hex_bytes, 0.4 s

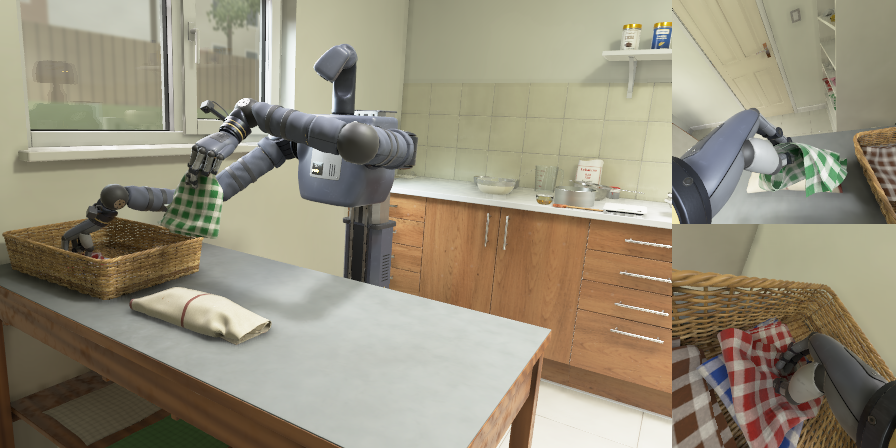R -713 438 1389, 0 100 0, -100 0 -1, 14, tips 15 33 123, 23 61 124, 6 63 124, -10 41 60, -21 40 55. L -325 160 1182, -36 93 -5, 25 15 96, 0, tips 14 -35 125, 25 -49 125, 6 -50 126, -10 -43 56, -22 -42 51. Base. Camera 463, 1 21 98, 100 -4 0

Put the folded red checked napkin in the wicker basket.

7FD7FE7E68008008009B47FD74380F80D8B18097FE8AE80B8027FC8227F97FE821800800800800800800FFF800800800800800800800800800800800800800800800800800800
